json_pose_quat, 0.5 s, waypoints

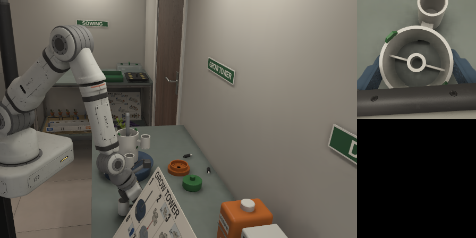R 565 31 842, 41 37 -83, 67 -74 0, 89. Base. Camera 899 -809 1509, -26 90 -36, 95 30 6
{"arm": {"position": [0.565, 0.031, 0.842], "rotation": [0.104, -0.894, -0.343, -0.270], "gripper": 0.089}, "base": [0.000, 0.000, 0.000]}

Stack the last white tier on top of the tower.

{"arm": {"position": [0.494, 0.099, 0.989], "rotation": [0.133, -0.845, -0.448, -0.260], "gripper": 0.078}}
